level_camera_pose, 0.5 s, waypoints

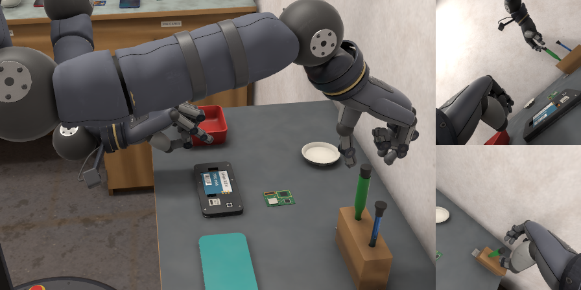R 200 435 626, 2 100 1, 97 -2 25, 36, tips 15 21 124, 23 72 126, 6 72 125, -10 40 66, -21 39 59. L -24 534 822, 85 49 19, -51 86 6, 0, tips 21 -44 80, 18 -48 125, 6 -43 74, -10 -40 67, -22 -39 60. Base. Camera 1489, 0 56 83, 100 1 0
R550609407502600501597498525036t500500500i500500500m500500500r500500500l500500500 L494634455585549519449586506000t500500500i500500500m500500500r500500500l500500500 B500500500

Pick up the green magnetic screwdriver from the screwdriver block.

R550615407500600500597500525035r500500499 Lt500500499
